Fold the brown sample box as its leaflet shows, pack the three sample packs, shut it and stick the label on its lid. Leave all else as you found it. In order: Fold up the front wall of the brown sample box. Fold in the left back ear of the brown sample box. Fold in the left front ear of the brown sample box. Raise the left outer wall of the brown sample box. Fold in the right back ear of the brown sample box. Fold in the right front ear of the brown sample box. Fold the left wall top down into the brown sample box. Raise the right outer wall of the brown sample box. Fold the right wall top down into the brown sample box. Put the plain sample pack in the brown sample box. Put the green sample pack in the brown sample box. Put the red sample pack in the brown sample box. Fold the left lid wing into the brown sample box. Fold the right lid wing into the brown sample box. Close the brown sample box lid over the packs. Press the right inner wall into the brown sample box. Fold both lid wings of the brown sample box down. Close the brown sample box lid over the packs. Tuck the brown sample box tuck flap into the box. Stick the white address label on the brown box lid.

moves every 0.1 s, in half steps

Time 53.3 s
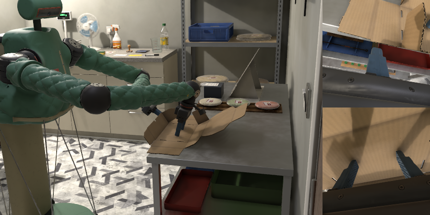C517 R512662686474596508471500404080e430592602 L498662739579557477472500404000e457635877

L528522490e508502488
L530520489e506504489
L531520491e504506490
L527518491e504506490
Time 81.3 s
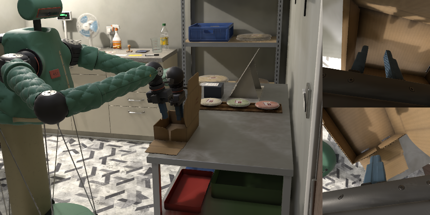C517 R496635662523597504580483443000e396589572 L515653704507600498468500405044e485622827

R472512501511530480500 L500576504506500519500
R470516500513530479500e456524479 L500554504502500510500e495520487
R469518498513530479500 L496538502502500504500
R471518497511530480500 L499516503
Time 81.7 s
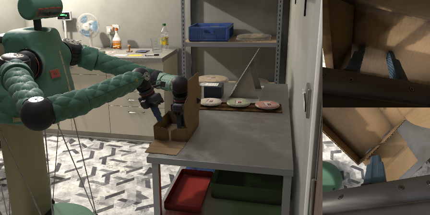C517 R490638661539592505562478425000e386593566 L516662704500600500468500405046e484626826

R473522498511532480500
R476520499511532480500
R473522498511530480500 L498518501
R473520498511530480500
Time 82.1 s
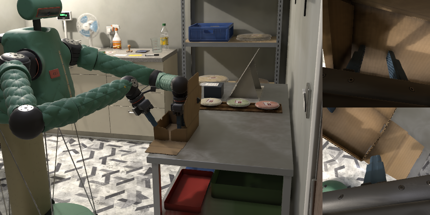C517 R485643660551586502543477413000e377600563 L516662704500600500468500405046e484626825

R472520497511532480500
R474522496511532480500
R477524497511530480500
R479524496510530478500
